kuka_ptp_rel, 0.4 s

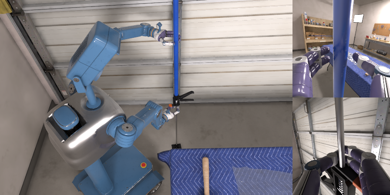R joints 67 -17 57 13 74 -102, 664 -51 609, 99 8 -12, -8 100 -5, 0, tips 0 -4 143, 12 3 144, -12 1 144. L joints 138 -2 69 97 -81 -20, 681 -18 1229, 18 -98 4, -98 -17 5, 48, tips 0 33 145, 12 -32 147, -12 -32 147. Torso joints 635. Camera -189 -842 2216, 36 50 -78, 74 -67 -9

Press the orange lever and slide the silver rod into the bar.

L: PTP_REL {A1 0.00, A2 0.40, A3 0.08, A4 -0.35, A5 -0.16, A6 -0.07}
L: GRIP(38.5)
L: SET_thumb({thumb_x 0.0, thumb_y -5.1, thumb_z 0.0})
L: SET_index({index_x 0.0, index_y 5.7, index_z 0.5})
L: SET_middle({middle_x 0.0, middle_y 5.0, middle_z -0.1})
